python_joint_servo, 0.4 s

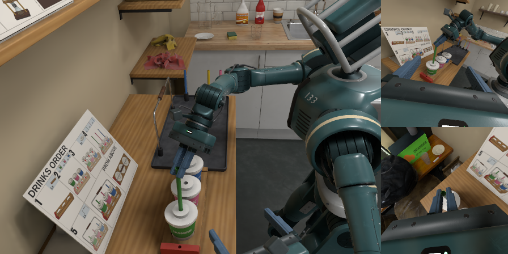R joints 90 -18 -72 67 -112 65 21, 454 297 281, 31 62 -72, 90 -44 0, 11. L joints -20 52 72 97 135 -101 131, 279 477 329, 55 -82 -16, -83 -56 0, 110. Torso joints 446. Base. Camera 274 867 827, 20 -80 -57, -98 -20 -5
right.servo_j([1.576, -0.311, -1.258, 1.165, -1.955, 1.141, 0.364])
right.gripper.move(0.011)
left.servo_j([-0.345, 0.905, 1.255, 1.696, 2.357, -1.759, 2.291])
left.gripper.move(0.110)
torso.move(0.446)
base.move(0.000, 0.000, 0.000)

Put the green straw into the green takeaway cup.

right.servo_j([1.473, -0.299, -1.349, 1.185, -2.019, 1.060, 0.385])
right.gripper.move(0.008)
